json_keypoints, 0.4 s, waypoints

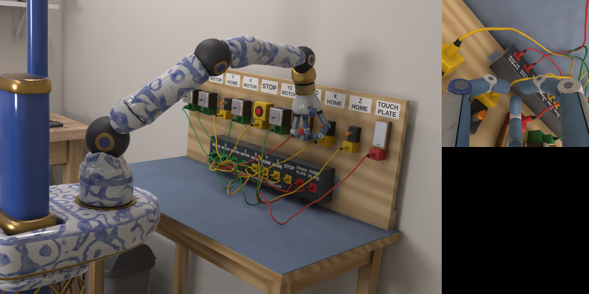R 662 -175 236, 25 -4 -97, -35 93 -13, 17, tips 0 -17 132, 14 8 132, -15 9 133. Base. Camera -682 -1236 582, 66 72 -23, 74 -66 7
{"arm": {"points": [631.9, -171.0, 351.8, 668.7, -192.8, 238.2, 655.8, -158.0, 233.5], "thumb": [0.0, -17.0, 132.2], "index": [14.0, 8.0, 132.2], "middle": [-14.6, 8.7, 132.7]}, "base": [0.0, 0.0, 0.000]}

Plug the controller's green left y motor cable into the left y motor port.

{"arm": {"points": [645.8, -172.0, 334.9, 682.7, -193.9, 221.3, 669.8, -159.1, 216.5], "thumb": [0.0, -16.2, 132.4], "index": [14.0, 7.9, 132.3], "middle": [-15.5, 8.7, 132.8]}}
